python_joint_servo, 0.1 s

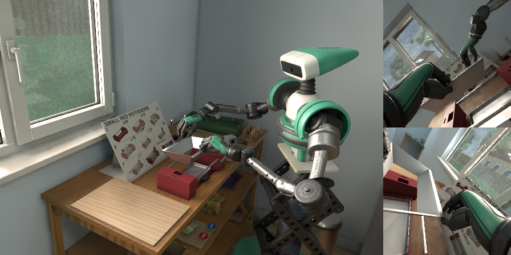R joints 30 52 -29 112 51 -44 10, 555 -171 177, 34 20 -92, 80 45 40, 13, tips 15 33 124, 21 61 125, 4 61 125, -12 62 122, -28 64 109. L joints 31 54 -60 129 143 28 -101, 460 13 199, 67 -42 -61, -43 44 -79, 0, tips 16 -40 125, 23 -54 126, 5 -53 125, -12 -52 122, -27 -49 109. Torso joints 292. Base. Camera 569 1247 789, -3 -93 -37, -100 1 5
right.servo_j([0.521, 0.910, -0.510, 1.963, 0.882, -0.759, 0.168])
right.gripper.move(0.013)
right.move_thumb(0.015, 0.033, 0.124)
right.move_index(0.021, 0.061, 0.125)
right.move_middle(0.004, 0.061, 0.125)
right.move_ring(-0.012, 0.062, 0.122)
right.move_little(-0.028, 0.064, 0.109)
left.servo_j([0.543, 0.934, -1.039, 2.255, 2.500, 0.492, -1.766])
left.gripper.move(0.000)
left.move_thumb(0.016, -0.040, 0.125)
left.move_index(0.023, -0.054, 0.126)
left.move_middle(0.005, -0.053, 0.125)
left.move_ring(-0.012, -0.052, 0.122)
left.move_little(-0.027, -0.049, 0.109)
torso.move(0.292)
base.move(0.000, 0.000, 0.000)

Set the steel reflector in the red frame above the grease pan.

right.servo_j([0.519, 0.910, -0.510, 1.964, 0.881, -0.758, 0.169])
right.move_index(0.021, 0.062, 0.125)
right.move_little(-0.028, 0.063, 0.109)
left.servo_j([0.473, 0.813, -1.063, 2.174, 2.368, 0.452, -1.764])
left.move_thumb(0.016, -0.070, 0.110)
left.move_index(0.019, -0.035, 0.117)
left.move_middle(0.005, -0.050, 0.124)
left.move_ring(-0.012, -0.048, 0.120)
left.move_little(-0.025, -0.048, 0.108)
